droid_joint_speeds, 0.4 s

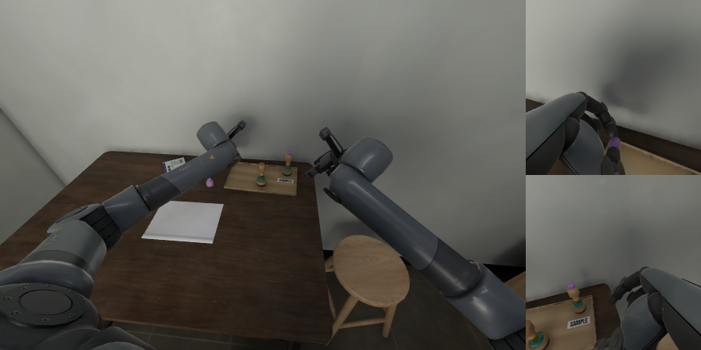R joints 48 28 -48 104 26 -72 100, 636 57 149, 12 61 -78, 95 -30 -9, 33, tips 17 12 124, 27 80 125, 6 44 75, -13 40 66. L joints 32 53 -31 89 29 -64 99, 714 355 66, 37 -35 -86, -58 -81 8, 4, tips 17 -31 107, 25 -58 109, 6 -44 67, -13 -41 60. Torso joints 540. Base. Head 21 41. Camera 129 30 552, 70 26 -66, 35 -94 0

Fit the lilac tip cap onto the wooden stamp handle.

[0.00, 0.00, 0.00, 0.00, 0.00, 0.01, 0.00, 0.65, 0.000, 0.000, 0.000, 0.000, 0.000, 0.000, 0.000, 0.000, 0.000, 0.000, 0.000, 0.000, -0.05, 0.03, 0.02, 0.55, -0.11, -0.46, 0.31, 0.99, 0.000, 0.000, 0.000, 0.000, 0.000, 0.000, 0.000, 0.000, 0.000, 0.000, 0.000, 0.000, 0.003, 0.000, 0.000, 0.000, 0.00, 0.00]
